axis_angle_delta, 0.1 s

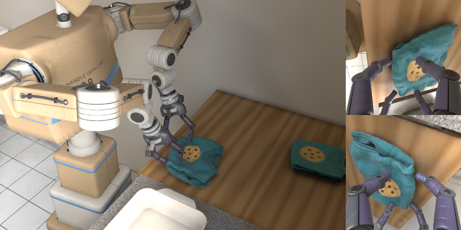R 385 -44 940, 32 23 -92, -94 -3 -33, 44, tips 0 -30 146, 0 30 146. L 379 68 941, 33 -11 -94, 94 3 33, 44, tips 0 31 146, 0 -29 146. Base. Camera 700 -821 1720, -30 76 -58, 93 37 0

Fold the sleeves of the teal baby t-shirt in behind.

right position: 0.0 -0.4 2.1; rotation: 0.00 1.00 0.00 2.7; gripper: 4.2; thumb: 0.0 0.1 0.0; index: 0.0 -0.1 0.0
left position: 0.0 0.4 2.0; rotation: -0.06 1.00 0.00 3.2; gripper: 4.1; thumb: 0.0 -0.1 0.0; index: 0.0 0.1 0.0
base: 0.0 0.0 0.0
